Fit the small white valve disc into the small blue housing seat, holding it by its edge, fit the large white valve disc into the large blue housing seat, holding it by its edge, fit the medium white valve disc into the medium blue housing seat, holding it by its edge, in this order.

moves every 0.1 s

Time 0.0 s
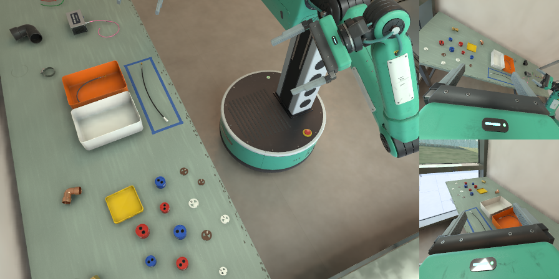C559 R447668472484527405404475509110e474714593 L543636379413547486466463587110e635689367

R501499501 L501499501500500500497
L499504496500499500500
L495511488500498499496
L491518479499495498500
R500499502 L488525471499492498494
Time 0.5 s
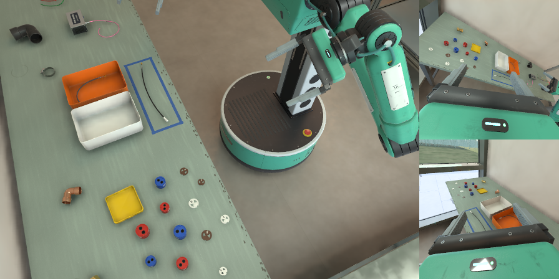C559 R447668472484527405404475509110e474714593 L540643372415548481461465585097e636692369

L487530466499491497500
L486532464499490496494
L486533463499489496500
L486533462499489496494
L486533463499489496500
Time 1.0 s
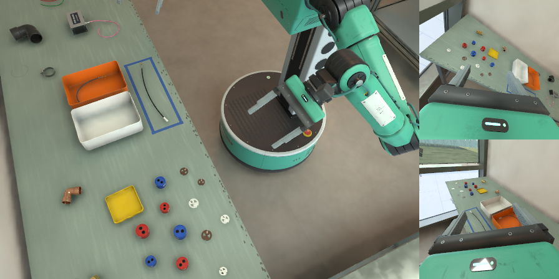C559 R447668472484527405404475509110e474714593 L532661351423554465443469576085e639697372

L486533463499488496493
L486532463498488496500
L487533463498488496493
L487533463499487496500
L487533463499486496492
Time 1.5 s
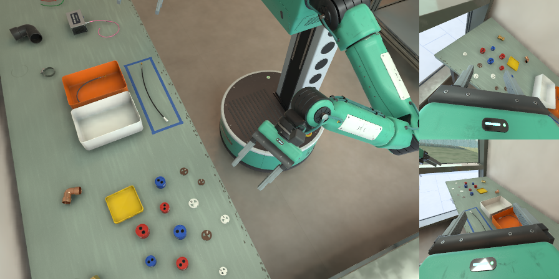C559 R447668472484527405404475509110e474714593 L524680330438559448425476562063e639692370

L487533463498486495500
L488533464498485495491e486476484
L489533464498484495500e479480484
L490533464498484495492e470497488
L491533465498484495500e461517494
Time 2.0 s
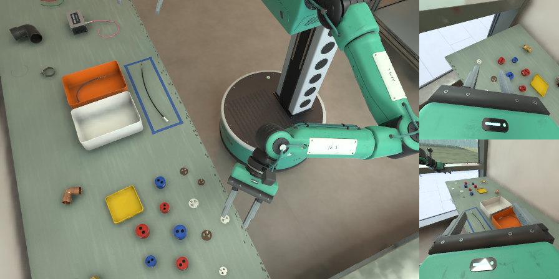C559 R447668472484527405404475509110e474714593 L517700310462563432409486538046e630684363

L491533468499483494500e456529499
L492530471499483494500e454532503
L493527474498483494500
R501499501 L494525479498484495500
L496521483498485496500
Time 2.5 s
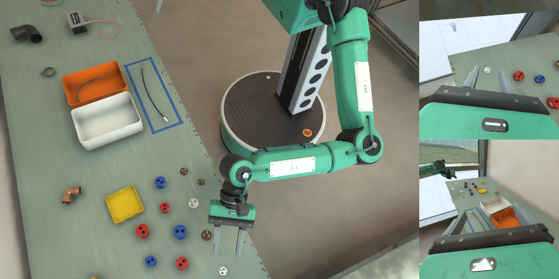C559 R447668472484527405404475509110e474714593 L513717295491564423400497509046e607698364

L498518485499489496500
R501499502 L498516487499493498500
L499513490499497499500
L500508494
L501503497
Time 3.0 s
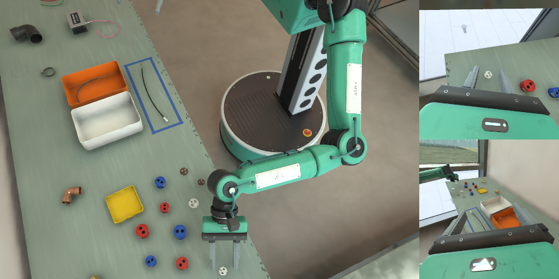C559 R447668472484527405404475509110e474714593 L512724289500563422400500500046e598701366

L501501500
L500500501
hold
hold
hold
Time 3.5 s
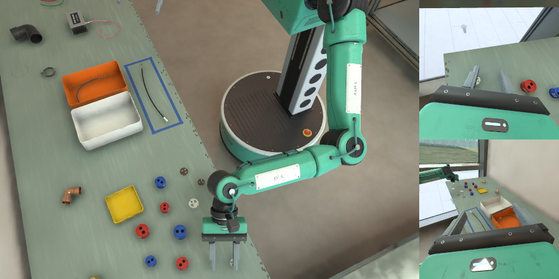C559 R447668472484527405404475509110e474714593 L512725289500563422400500500046e598702366

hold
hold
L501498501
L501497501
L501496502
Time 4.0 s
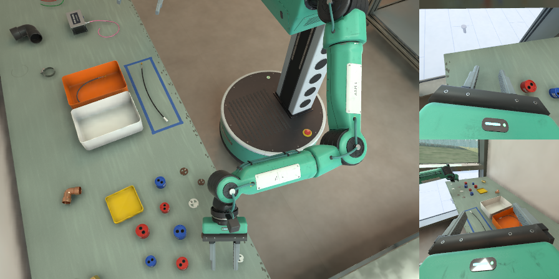C559 R447668472484527405404475509110e474714593 L512725289500563422400500500046e598701366

L501497502
hold
hold
hold
L504489505500497500500
L509481509500494500500
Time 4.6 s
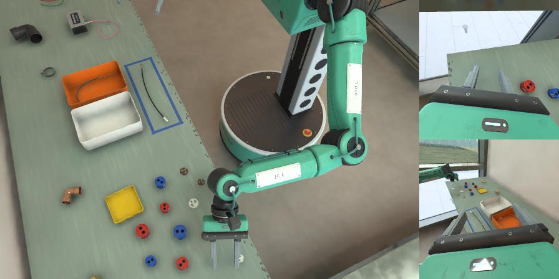C559 R447668472484527405404475509110e474714593 L513722290502563422400500497046e598701365

L517484515500492500500
L523494520500491500500
L522505517500491500500
L516512510500493500500
L508512504500495500500
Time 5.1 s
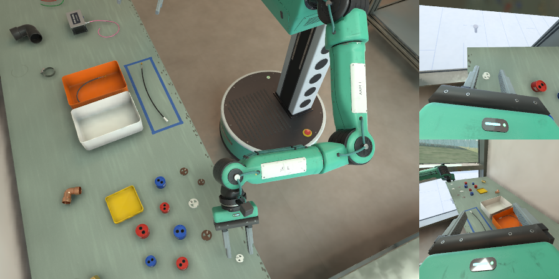C559 R447668472484527405404475509110e474714593 L523723297513563423401500483046e604701366

L503507502
L502503501
L502501501
hold
hold
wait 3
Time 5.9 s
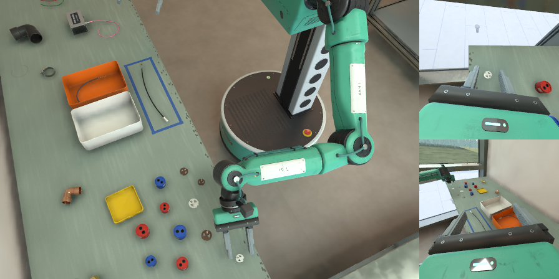C559 R447668472484527405404475509110e474714593 L523725297514563424402500482046e604702366

L500504498500500500486
L501509496
L501511497
L501509498500501500500
L500506499
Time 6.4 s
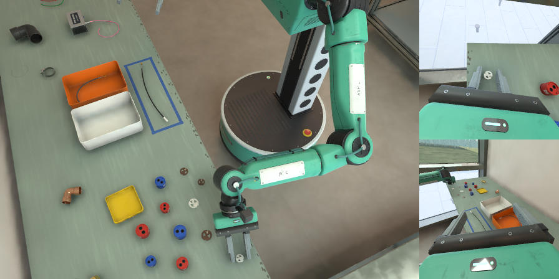C559 R447668472484527405404475509110e474714593 L524730295514563424402500482032e603703367

L500503501
L500501502
hold
hold
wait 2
L501498501500500501486
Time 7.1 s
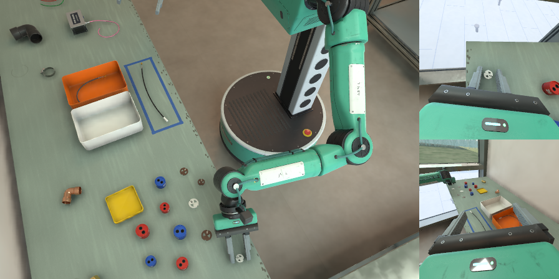C559 R447668472484527405404475509110e474714593 L523731295514563424402500483032e604704367

hold
hold
hold
L498493501
L495482501500502500500
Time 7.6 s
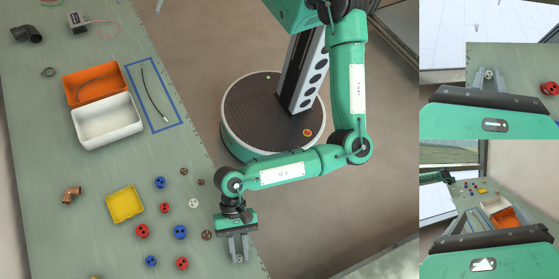C559 R447668472484527405404475509110e474714593 L523729295513563424401500483021e603704367

L487473502499506500500
L476470503499512500500
L463473503500516500500
L453478503500518500500
L447485503499518500500e468501502
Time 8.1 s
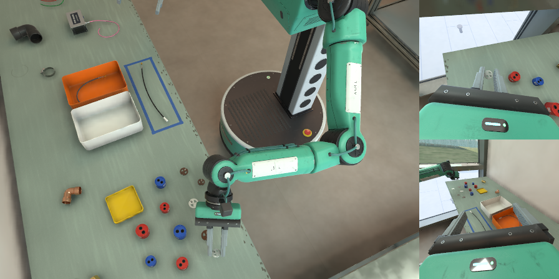C559 R447668472484527405404475509110e474714593 L504716296493563423400500509021e597700365

L444491504499517500500
L443496504500517501500
L443501504500518501500
L449505504499518501500
L458509503499517501500
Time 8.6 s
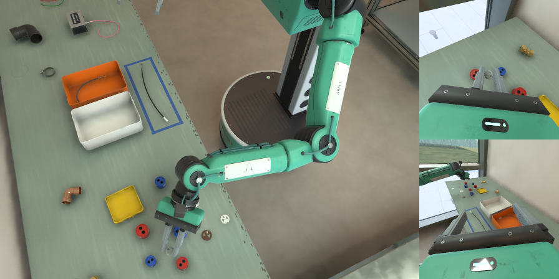C559 R447668472484527405404475509110e474714593 L477716297471563428407500537021e579699367

R501499501 L469511502500514500500
L479512501500511500500
L488510501500508501500
L495509501500504501500
L498506501500502500500
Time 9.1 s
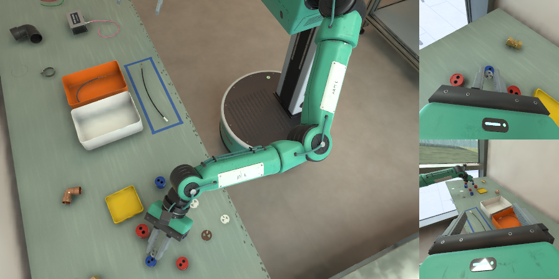C559 R447668472484527405404475509110e474714593 L466723297458563434416500553021e574700368

L499503501
hold
hold
L501499501
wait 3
L498500497
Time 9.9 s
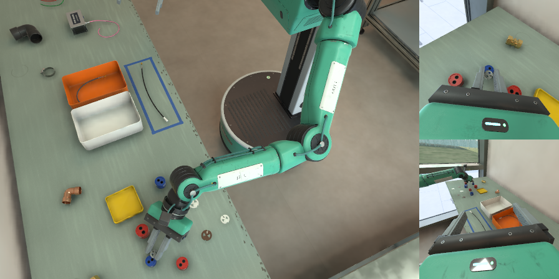C559 R447668472484527405404475509110e474714593 L465724297458563435416500554021e574700369

L495502492
L494503492
L496502495
L499501497
L500500499
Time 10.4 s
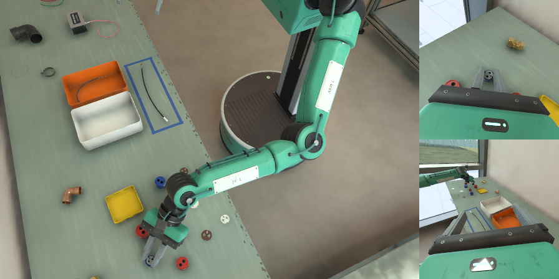C559 R447668472484527405404475509110e474714593 L463726293458563435416500554021e570699369

hold
hold
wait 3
L500500501
L500501501
L500501501
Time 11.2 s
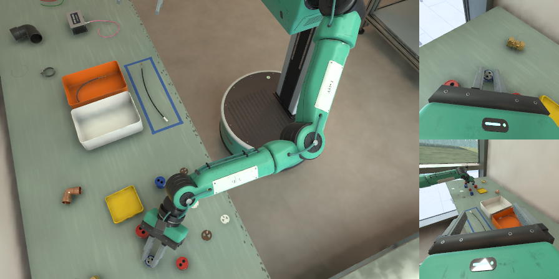C559 R447668472484527405404475509110e474714593 L462726293458563435416500554021e569699370

hold
hold
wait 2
L501499501500500500511
hold
hold
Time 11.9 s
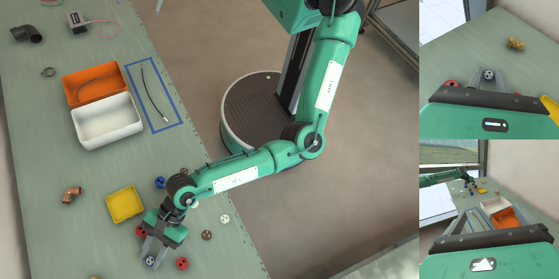C559 R447668472484527405404475509110e474714593 L462727293458563435416500554032e569699370

hold
hold
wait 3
L504488506500497500500
L508478513500494500504
L516476525500491500500
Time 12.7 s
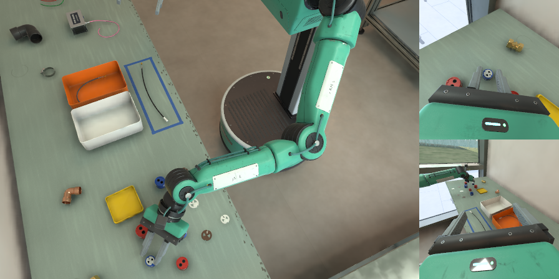C559 R447668472484527405404475509110e474714593 L463724295460563433414500551032e571699369

L523480536500488500504e513510501
L528485542500487500500e515513503
L529491546501488499503e515513504
L530497547501488499500
L530502546500488500500
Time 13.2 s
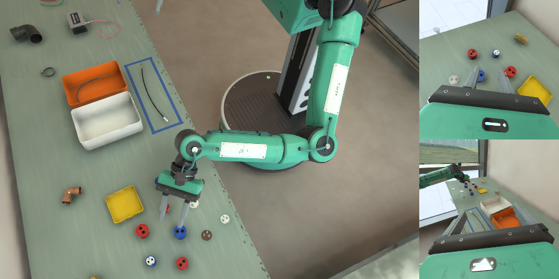C559 R447668472484527405404475509110e474714593 L479716318476563426405500530043e581705370

L528507543500488500500
L525511538501488499500
L520515528501489499500
L514517519501490499500
L508514510
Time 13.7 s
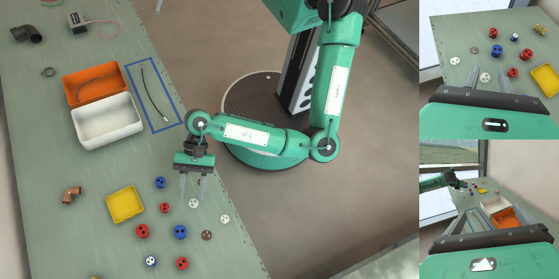C559 R447668472484527405404475509110e474714593 L491722336492564423401500510043e584712374

L503510504500498500500
L502505501
hold
hold
hold
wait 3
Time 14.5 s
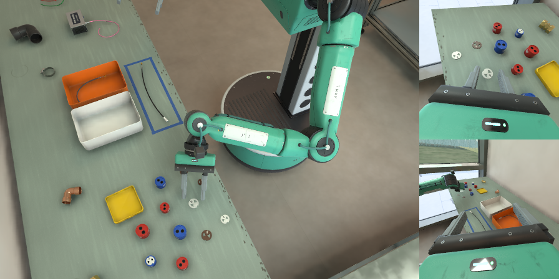C559 R447668472484527405404475509110e474714593 L491725336493564423400500508043e585713375

L501504497500500500497
L501509494
L501510494
L500508497
L500506499
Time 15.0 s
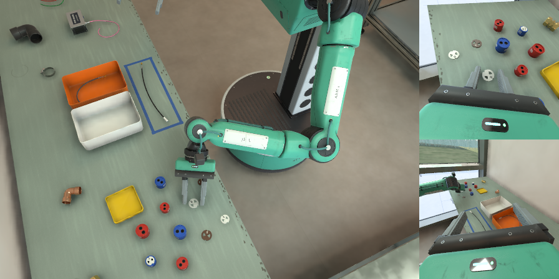C559 R447668472484527405404475509110e474714593 L491730334494564423400500508040e586714375

L500504500
hold
L501499501500499500500
hold
L500499501500500500500
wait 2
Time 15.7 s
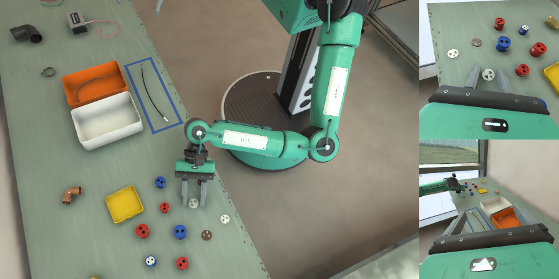C559 R447668472484527405404475509110e474714593 L491731334494564423400500508040e585714376

hold
hold
hold
L501499500
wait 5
L501498501500500500486
hold
hold
hold
L500497500
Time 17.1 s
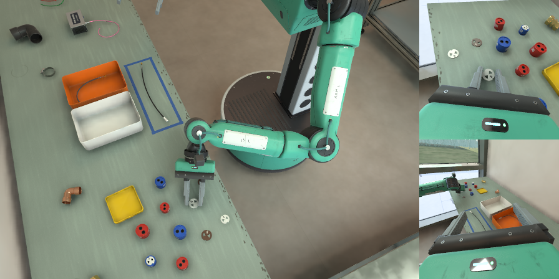C559 R447668472484527405404475509110e474714593 L491731334494564424400500508029e586714375

L500489499500502500500
L500480498500504500500
L500477496500509500500
L499479494500514500500
L498482490500517500500e519489490
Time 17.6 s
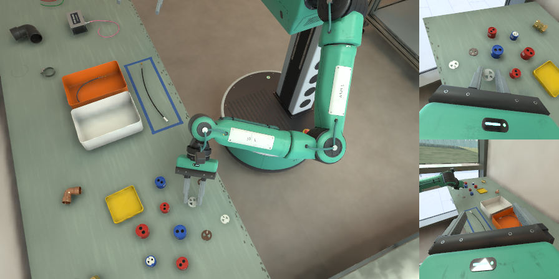C559 R447668472484527405404475509110e474714593 L491723332487564425402500518029e589709371

L497485488500518500500
L497488487500518500500
L497491486500518501500
L497495485500518501500
L496497485500518500500
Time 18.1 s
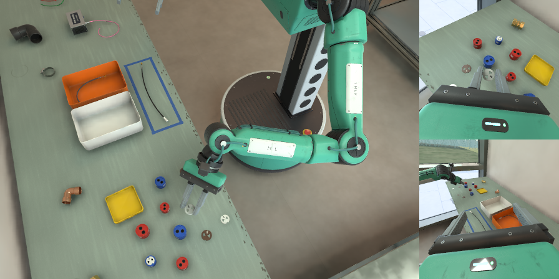C559 R447668472484527405404475509110e474714593 L489717324460564435415500552029e601702366

L496500486500518500500
L497503488500518501500
L498504490500516501500
L498504492500514500500
L498505496500512500500
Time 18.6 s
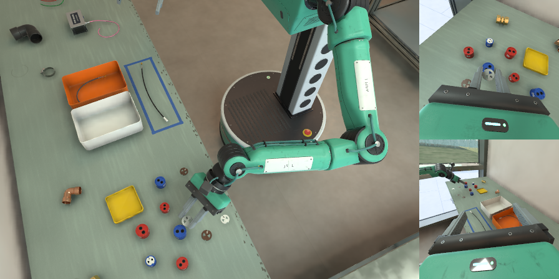C559 R447668472484527405404475509110e474714593 L486719317442564450435500576029e609694363

L499504498500509500500
L500504499500506500500
L500503499
L500502500500501500500
L500501501
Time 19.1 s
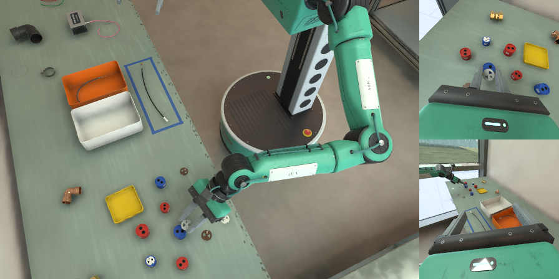C559 R447668472484527405404475509110e474714593 L486722316437564457443500582029e611693362

hold
hold
hold
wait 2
L495500497e490508502
L490501494
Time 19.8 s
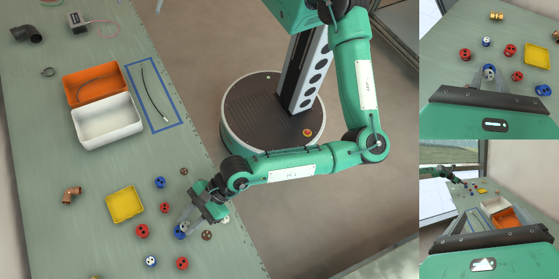C559 R447668472484527405404475509110e474714593 L484723315437565457443500582029e609694362

L489502495
L493502496
L496501498
hold
L500499501
hold
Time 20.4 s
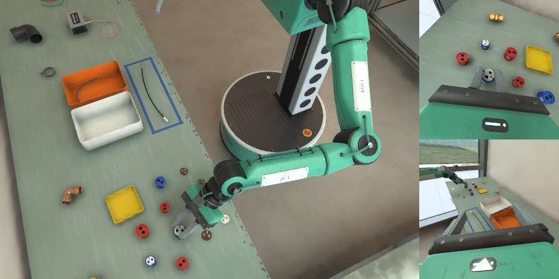C559 R447668472484527405404475509110e474714593 L481724313437564457443500582029e605696363

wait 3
L501500501
L501502501
hold
hold
L500500501
hold
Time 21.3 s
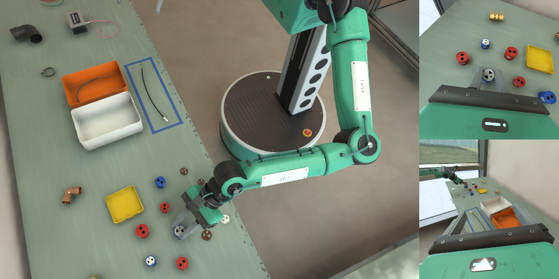C559 R447668472484527405404475509110e474714593 L481725313437564457443500582029e605697363

hold
L500500501500500500511
hold
hold
hold
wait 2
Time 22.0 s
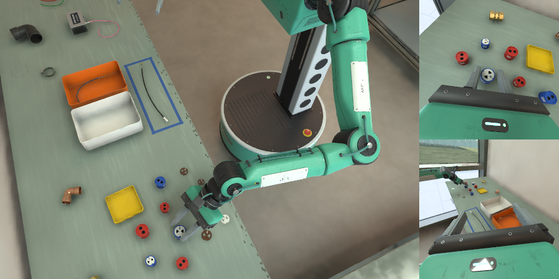C559 R447668472484527405404475509110e474714593 L481725313437564457443500582040e605697363

L501498501
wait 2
L503491502500497500500
L507485504500494500500
L513483506500490500500
L519485508500486500500
